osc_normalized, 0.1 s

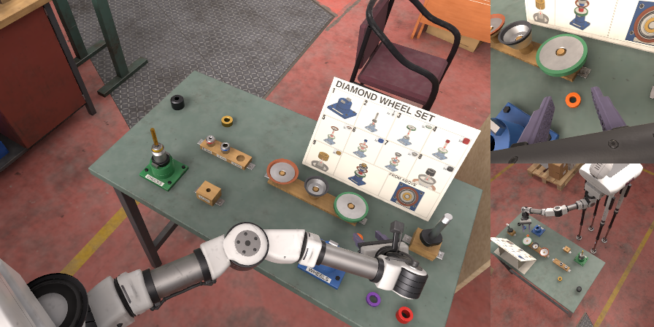R 906 -272 64, 50 59 -63, 77 -64 1, 52. Base. Camera 331 -361 1007, 44 42 -79, 69 -72 0

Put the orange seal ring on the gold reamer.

[0.014, 0.022, -0.031, 0.000, 0.000, 0.000, 0.06, 0.000, 0.000, 0.000]
